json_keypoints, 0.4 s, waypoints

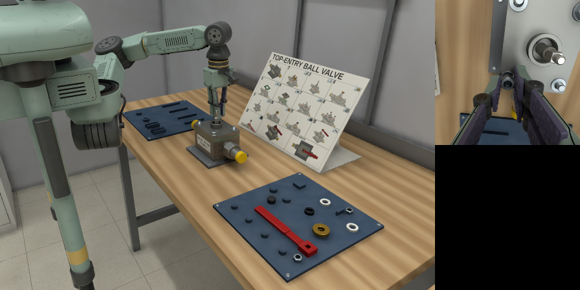R 623 62 116, 0 0 -100, -99 -13 0, 16. Base. Camera 73 -834 534, 46 76 -46, 85 -52 0
{"arm": {"points": [622.8, 62.4, 235.6, 641.2, 64.4, 115.7, 605.2, 59.7, 115.6]}, "base": [0.0, 0.0, 0.000]}

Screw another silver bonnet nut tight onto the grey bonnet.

{"arm": {"points": [621.9, 62.3, 235.6, 634.1, 50.1, 115.6, 610.3, 74.9, 115.6]}, "base": [-0.2, 0.3, 0.000]}
